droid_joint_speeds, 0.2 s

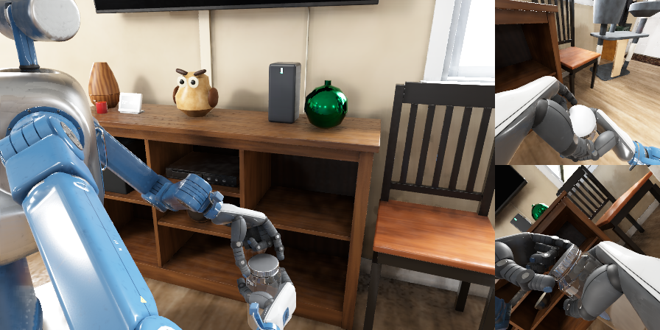R joints 27 67 -75 97 29 43 105, 547 -238 459, -8 100 -5, 99 8 8, 64, tips 21 18 176, 30 109 178, 6 98 177, -18 101 172, -38 133 152. L joints 39 4 -73 114 0 -91 105, 548 -275 534, 12 -55 -83, -98 -22 1, 68, tips 21 -5 176, 21 -128 178, 9 -62 105, -14 -57 94, -30 -56 85. Torso joints 21. Camera 159 -1021 1130, 39 85 -34, 91 -42 -1

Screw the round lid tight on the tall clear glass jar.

[-0.73, 0.00, 0.60, 0.37, 1.21, -0.35, -1.24, 0.64, 0.000, 0.000, 0.000, 0.000, 0.000, 0.000, 0.000, 0.000, 0.000, 0.000, 0.000, 0.000, 0.000, 0.000, 0.000, -0.01, -0.06, -0.05, -0.04, -0.12, -0.14, 0.15, 0.50, 0.000, 0.000, 0.000, 0.000, 0.000, 0.000, 0.000, 0.000, 0.000, 0.000, 0.000, 0.000, 0.000, 0.000, 0.000, 0.006]
